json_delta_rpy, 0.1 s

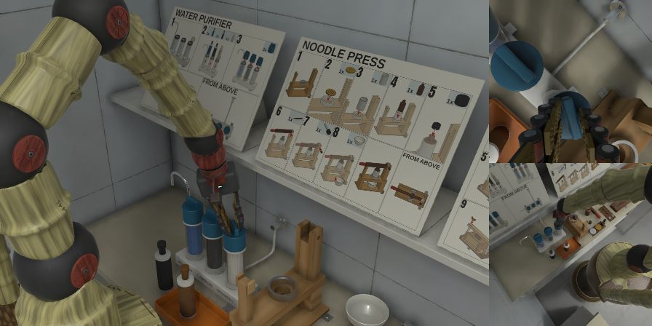R 503 173 242, 29 2 -96, 78 -58 22, 21. Camera -119 -680 992, 54 69 -48, 79 -61 -1

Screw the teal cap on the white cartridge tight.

{"arm": {"position": {"x": 0.4, "y": 0.0, "z": -0.3}, "rotation": {"roll": 2.9, "pitch": 0.5, "yaw": -10.2}, "grip": 0.00}}
